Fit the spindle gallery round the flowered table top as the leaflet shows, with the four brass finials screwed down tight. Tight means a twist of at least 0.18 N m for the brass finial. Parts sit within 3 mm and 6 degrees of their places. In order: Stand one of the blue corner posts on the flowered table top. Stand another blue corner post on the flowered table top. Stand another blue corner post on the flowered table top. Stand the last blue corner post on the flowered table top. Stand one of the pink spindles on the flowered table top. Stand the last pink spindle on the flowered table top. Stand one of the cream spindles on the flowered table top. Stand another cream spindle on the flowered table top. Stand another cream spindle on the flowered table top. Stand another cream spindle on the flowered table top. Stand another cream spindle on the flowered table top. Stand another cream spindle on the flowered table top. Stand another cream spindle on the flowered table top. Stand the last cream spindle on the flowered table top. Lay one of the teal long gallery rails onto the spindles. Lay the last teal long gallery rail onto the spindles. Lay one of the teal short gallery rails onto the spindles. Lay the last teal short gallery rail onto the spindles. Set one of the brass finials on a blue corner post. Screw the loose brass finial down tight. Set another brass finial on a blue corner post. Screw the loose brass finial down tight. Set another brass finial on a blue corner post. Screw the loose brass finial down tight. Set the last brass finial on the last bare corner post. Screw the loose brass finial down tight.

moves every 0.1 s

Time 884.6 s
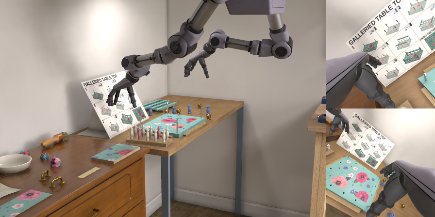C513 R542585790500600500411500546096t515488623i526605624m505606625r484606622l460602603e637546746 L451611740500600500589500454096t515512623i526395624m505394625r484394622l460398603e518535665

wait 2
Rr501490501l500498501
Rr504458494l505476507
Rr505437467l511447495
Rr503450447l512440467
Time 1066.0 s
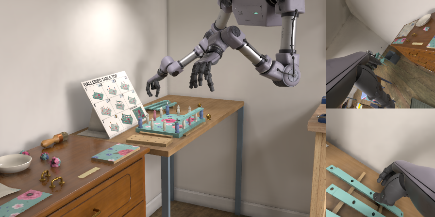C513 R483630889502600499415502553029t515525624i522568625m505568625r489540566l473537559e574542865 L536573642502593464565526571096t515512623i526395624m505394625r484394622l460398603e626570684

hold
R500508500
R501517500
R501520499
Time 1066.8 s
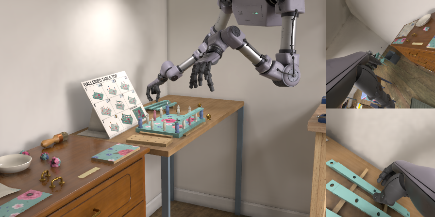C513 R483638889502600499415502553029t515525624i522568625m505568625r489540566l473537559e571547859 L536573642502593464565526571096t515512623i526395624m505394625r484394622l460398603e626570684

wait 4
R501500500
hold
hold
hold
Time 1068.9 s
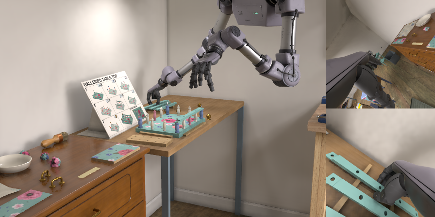C513 R484645889501600499415501552023t515528624i522566625m505566625r489540566l473537559e568552852 L536573642502593464565526571096t515512623i526395624m505394625r484394622l460398603e626570684

Rt500505500i500495500m500496500
Rt500504500i500495500m500496500
Rt500499500i500498500m500495500
Rt501511497i500495498m500496498
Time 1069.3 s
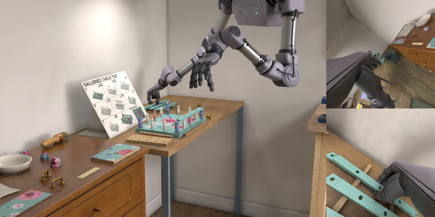C513 R483645889501600499415501552018t515530625i522562626m505562626r489540566l473537559e568552852 L536573642502593464565526571096t515512623i526395624m505394625r484394622l460398603e626570684

Rt502523492i499491497m500492496r500500497l500500498
Rt504533486i499487495m500488494
Rt504530487i499486495m500487494r500500497l500500497
Ri499484494m500486493r500500497
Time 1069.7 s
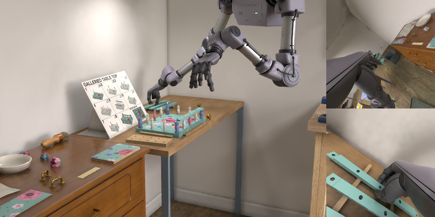C513 R483645889501600499415501552014t515533624i522562625m505562625r489540563l473537557e568552852 L536573642502593464565526571096t515512623i526395624m505394625r484394622l460398603e626570684

Rl500500498
Rr500500497l500500498
hold
Rr500501497l500501498
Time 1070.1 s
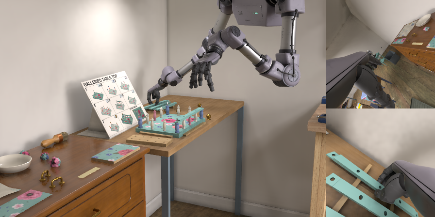C513 R483645889501600499415501552014t515533624i522562625m505562625r489540559l473537554e568552852 L536573642502593464565526571096t515512623i526395624m505394625r484394622l460398603e626570684

hold
Rl500499501
hold
hold
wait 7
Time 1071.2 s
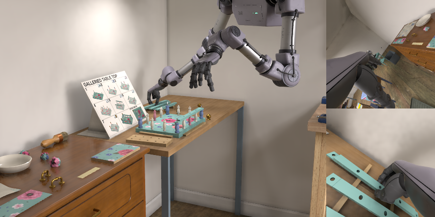C513 R483645889501600499415501552014t515533624i522562625m505562625r488541557l473537555e568552852 L536573642502593464565526571096t515512623i526395624m505394625r484394622l460398603e626570684

R499490500
R499477500
R500462502
R501452502
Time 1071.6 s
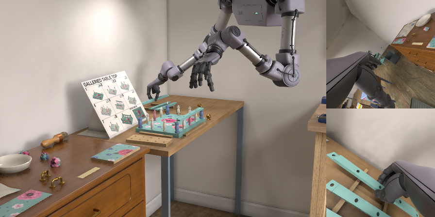C513 R483634889501600500415501552014t515533624i522562625m505562625r488541557l473537555e572547859 L536573642502593465565526571096t515512623i526395624m505394625r484394622l460398603e626570684

R500446501
R500445498499499500500
R500449488
R500456476499498499500
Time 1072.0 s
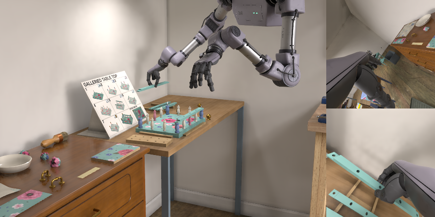C513 R483613887500600500414501552014t515533624i522562625m505562625r488541557l473537555e574523878 L536573642502594465565526571096t515512623i526395624m505394625r484394622l460398603e626570684

R501472460
R502484448
R503491444499499500500
R503491444
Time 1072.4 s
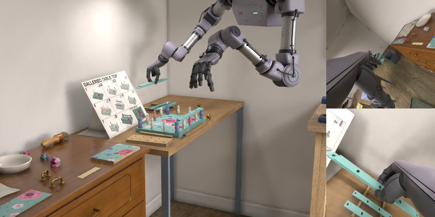C513 R484606866501600499413501550014t515533624i522562625m505562625r488541557l473537555e570514881 L536573642502593464565526571096t515512623i526395624m505394625r484394622l460398603e626570684

R502490444
R502491444500499499500
R502492443
R501491445500498500500
